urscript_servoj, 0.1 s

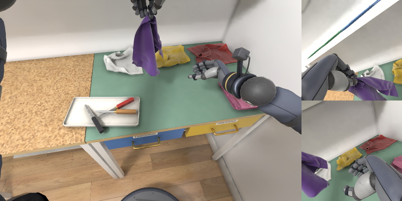R joints 50 58 -57 126 -152 48 -61, 554 -117 984, 33 79 -51, 92 -39 0, 35, tips 15 22 124, 21 71 125, 4 72 126, -12 72 121, -28 74 109. L joints 119 11 -98 89 61 -106 103, 603 50 1161, 34 19 -92, -75 -53 -39, 0, tips 14 -40 125, 19 -53 126, 4 -50 125, -12 -47 122, -28 -49 109. Torso joints 640. Base. Head 5 52. Camera 125 6 1344, 61 5 -79, 9 -100 0
servoj([0.8654, 1.0083, -0.9906, 2.1990, -2.6588, 0.8377, -1.0603]) # right
rq_move(163) # right
set_thumb([0.015, 0.022, 0.124]) # right
set_index([0.021, 0.071, 0.125]) # right
set_middle([0.004, 0.072, 0.126]) # right
set_ring([-0.012, 0.072, 0.121]) # right
set_little([-0.028, 0.074, 0.109]) # right
servoj([2.0852, 0.1845, -1.7159, 1.5570, 1.0577, -1.8416, 1.8063]) # left
rq_move(255) # left
set_thumb([0.014, -0.040, 0.125]) # left
set_index([0.019, -0.053, 0.126]) # left
set_middle([0.004, -0.050, 0.125]) # left
set_ring([-0.012, -0.047, 0.122]) # left
set_little([-0.028, -0.049, 0.109]) # left
set_torso([0.640])
set_base([0.000, 0.000, 0.0000])
set_head([0.0863, 0.9064])

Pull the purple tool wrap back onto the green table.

servoj([0.8478, 0.9861, -0.9775, 2.2303, -2.7263, 0.9089, -1.0055]) # right
rq_move(165) # right
set_middle([0.004, 0.071, 0.126]) # right
servoj([2.1206, 0.1057, -1.7765, 1.4490, 1.1460, -1.8753, 1.8572]) # left
set_thumb([0.017, -0.064, 0.116]) # left
set_index([0.020, -0.037, 0.120]) # left
set_middle([0.004, -0.045, 0.123]) # left
set_base([0.000, 0.000, -0.0004])
